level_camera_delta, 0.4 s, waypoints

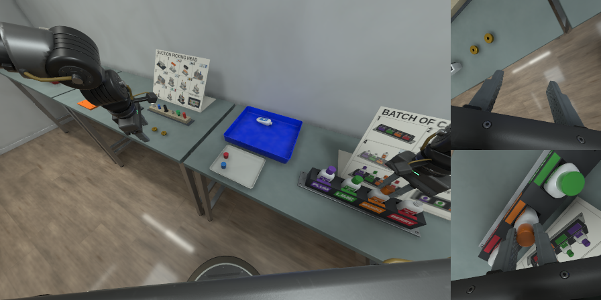R 508 428 224, 0 100 1, -36 -1 93, 23. L -297 362 427, -3 94 34, 27 34 -90, 62. Base. Camera 545, 0 74 67, 100 0 0

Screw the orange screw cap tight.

R500500500500544501477 L500500500
